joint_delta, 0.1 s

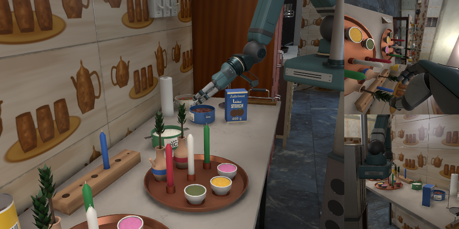R joints -83 33 126 -43 -59, 155 564 261, 58 50 -64, -58 81 10, 46, tips 15 16 125, 24 77 126, 7 77 126. Torso joints 872. Base. Camera -613 1127 529, 82 -48 -32, -52 -85 -5

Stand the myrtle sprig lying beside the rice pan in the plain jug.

R486421563516500501t500500500i500500500m500500500 B500500500
